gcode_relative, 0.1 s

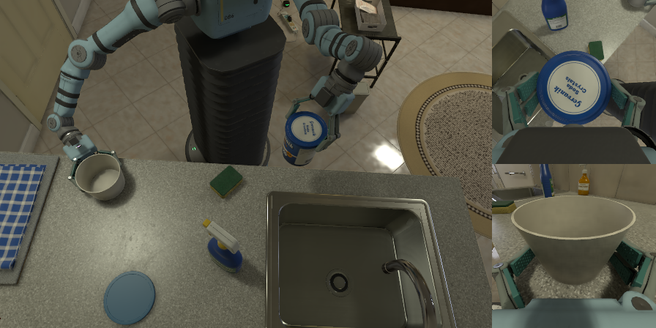R 277 -594 29, 94 20 -26, 21 -98 0, 120. L 546 -60 292, 9 -51 -86, -98 -17 0, 108. Camera 856 -443 998, -38 26 -89, 48 87 5

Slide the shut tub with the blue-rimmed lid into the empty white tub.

T1 G91 G1 X0.4 Y-0.1 Z-0.3 A-0.2 B-0.1 C0.0 S106.0
T2 G91 G1 X0.0 Y0.0 Z0.0 A0.0 B0.0 C0.0 S102.2
